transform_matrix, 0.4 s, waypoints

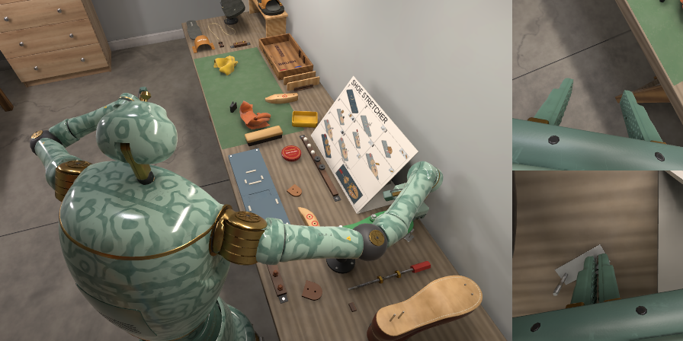R 483 -608 40, -9 10 -99, 74 68 0, 5. L 541 312 151, 58 0 -82, 0 -100 0, 60. Base. Camera -248 -444 1015, 60 27 -75, 37 -93 -4
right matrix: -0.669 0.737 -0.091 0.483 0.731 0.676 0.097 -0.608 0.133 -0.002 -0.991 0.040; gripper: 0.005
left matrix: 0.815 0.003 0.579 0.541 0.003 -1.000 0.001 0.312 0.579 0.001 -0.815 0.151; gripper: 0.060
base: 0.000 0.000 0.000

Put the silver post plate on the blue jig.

right matrix: -0.675 0.732 -0.093 0.482 0.725 0.682 0.096 -0.609 0.133 -0.003 -0.991 0.057; gripper: 0.000
